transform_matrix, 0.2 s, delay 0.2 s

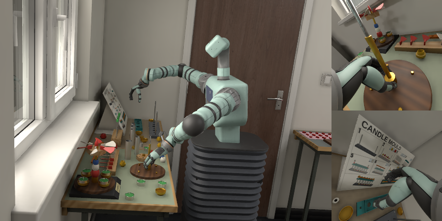R 501 -381 223, 0 0 -100, 70 -71 0, 60, tips 13 3 105, 20 76 105, 5 76 105. L 413 237 35, 34 -25 -91, -60 -80 0, 23, tips 14 -20 105, 20 -55 105, 5 -55 106. Base. Camera 490 1793 689, -9 -97 -23, -99 7 9
right matrix: 0.710 0.704 0.000 0.501 0.704 -0.710 0.000 -0.381 0.000 0.000 -1.000 0.223; gripper: 0.060; thumb: 0.013 0.003 0.105; index: 0.020 0.076 0.105; middle: 0.005 0.076 0.105
left matrix: 0.724 -0.602 0.337 0.413 -0.548 -0.798 -0.249 0.237 0.419 -0.004 -0.908 0.035; gripper: 0.023; thumb: 0.014 -0.020 0.105; index: 0.020 -0.055 0.105; middle: 0.005 -0.055 0.106
base: 0.000 0.000 0.000

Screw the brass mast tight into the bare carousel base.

right matrix: 0.711 0.704 -0.001 0.501 0.704 -0.711 0.000 -0.381 -0.001 0.000 -1.000 0.223; thumb: 0.013 0.003 0.104
left matrix: 0.725 -0.601 0.336 0.412 -0.547 -0.799 -0.250 0.238 0.419 -0.003 -0.908 0.034; gripper: 0.033; thumb: 0.013 -0.014 0.105; index: 0.021 -0.062 0.105; middle: 0.006 -0.063 0.106
